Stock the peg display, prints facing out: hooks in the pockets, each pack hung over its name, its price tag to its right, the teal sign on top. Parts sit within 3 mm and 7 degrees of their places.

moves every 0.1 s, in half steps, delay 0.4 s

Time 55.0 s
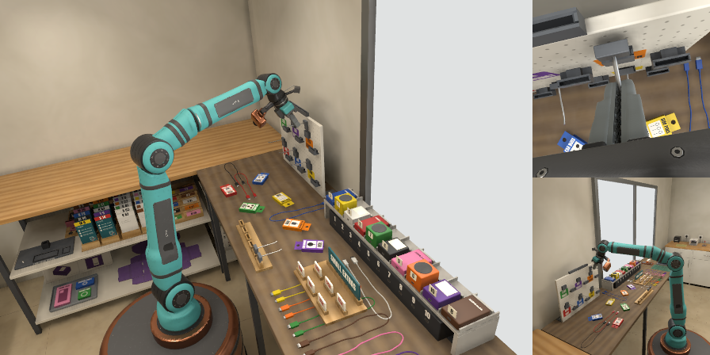C528 R516657649546588516535499406003

hold
hold
hold
hold
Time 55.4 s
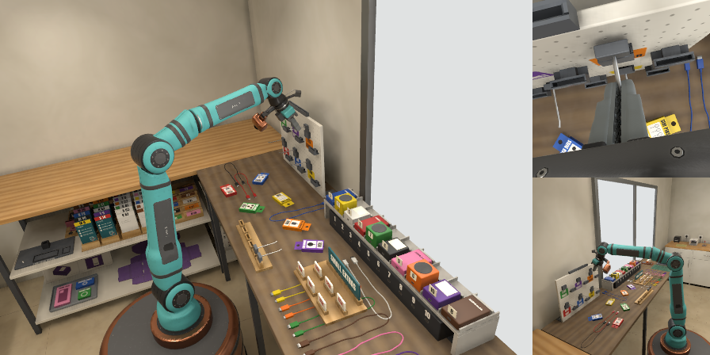C528 R517662649546588515535498406003

R498498499499500502514
hold
hold
R500498497500500500500
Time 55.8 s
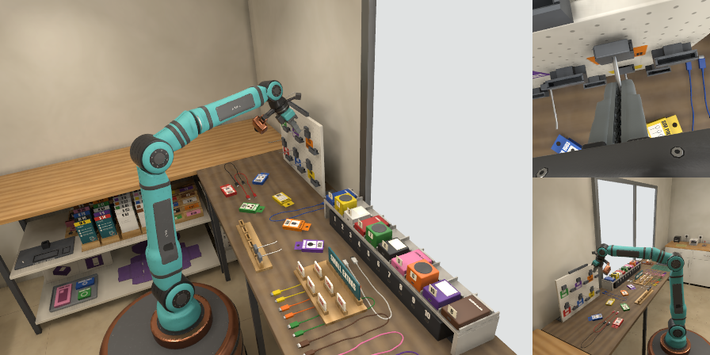C528 R517664649546588515535498406003

R498498496
hold
hold
hold
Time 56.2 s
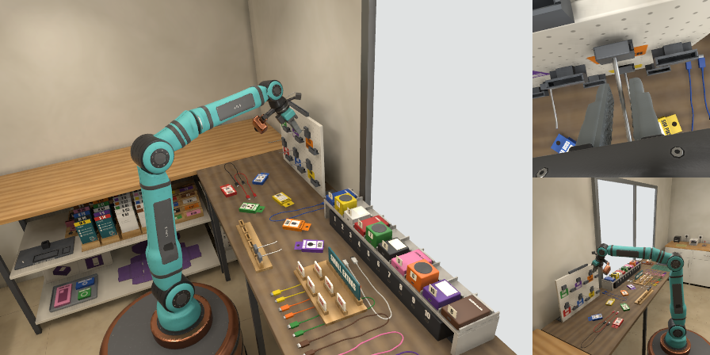C528 R517664649545588515535498406017

R492486497501500498503
R488472493
R476456482
R469450466500504500500
R465462435500516500500
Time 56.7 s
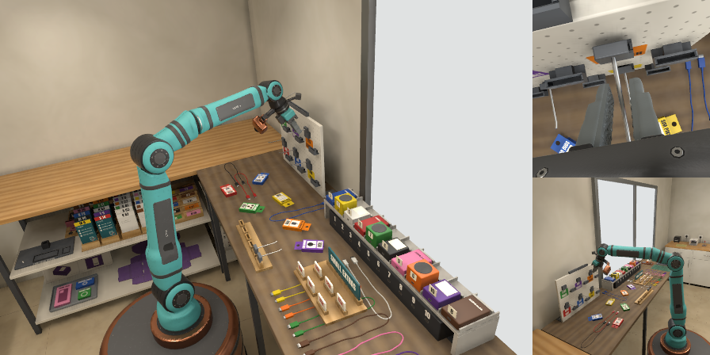C528 R517664649545588515535498406017

R464482406500530500500
R468506381501550498500
R470526373501566498500
R474540376500580500500
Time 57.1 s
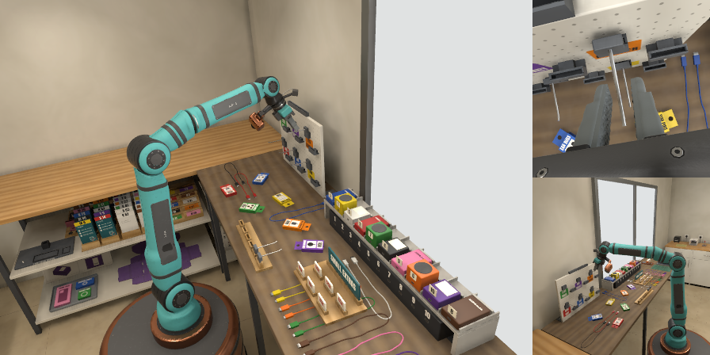C528 R513658646546588515534498406020

R477546383500588500500
R478550392500590500500
R478552397498592499500
R477554399498592499500
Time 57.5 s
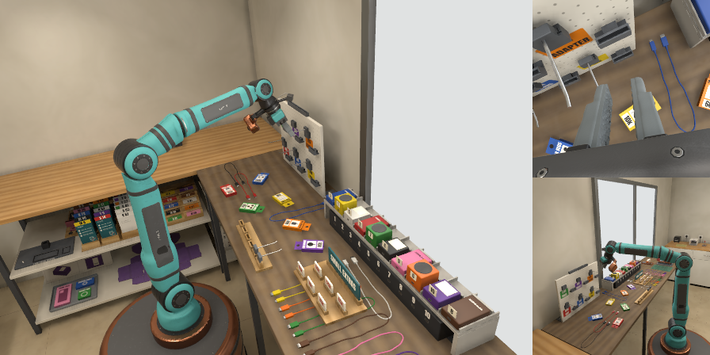C528 R508660628549587503508499400020

R478558402498592499500
R476560403498590499500
R474562406498590499500
R473562408498590499500
